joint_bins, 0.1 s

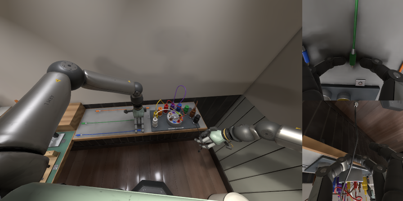R joints 92 80 -124 119 -32 0 -28, 444 -288 880, 27 46 -85, -86 51 0, 0, tips 0 -9 144, 23 41 147, 0 6 145, -23 41 147. L joints 96 18 -127 85 -55 8 -13, 558 126 850, 0 0 -100, 99 15 0, 25, tips 0 23 129, 23 -103 129, 0 -20 130, -23 -102 130. Torso joints 785. Base. Camera 135 5 1512, 69 6 -72, 8 -100 0

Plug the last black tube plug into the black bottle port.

125 124 128 126 132 127 129 0 128 128 128 128 128 128 128 128 128 128 128 128 128 128 128 128 128 128 128 51 128 128 128 128 128 128 128 128 128 128 128 128 128 128 128 128
